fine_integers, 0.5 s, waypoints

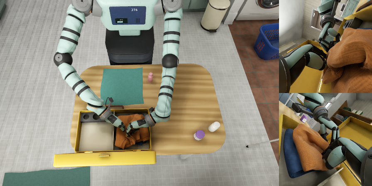R 645 -35 41, 27 39 -88, 63 62 47, 0, tips 18 37 68, 15 40 104, 5 36 62. L 679 0 62, 46 -44 -77, -10 84 -54, 0, tips 15 -37 102, 18 -50 106, 2 -47 104. Base. Camera 915 36 981, -46 2 -89, 3 100 1
64492,-3515,4060,11088,27304,7328,0,1769,3694,6789,1451,3961,10441,486,3641,6229,67871,-44,6182,-3114,25942,-7251,0,1469,-3729,10205,1774,-5011,10583,210,-4685,10410,0,0,0

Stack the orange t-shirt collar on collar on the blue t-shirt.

64498,-3464,3828,11077,27326,7299,0,1804,3735,6756,1450,4063,10441,487,3635,6291,68035,1460,6498,-2809,25998,-7283,0,1844,-6675,8306,1612,-2312,9128,388,-3601,9820,5,1,0
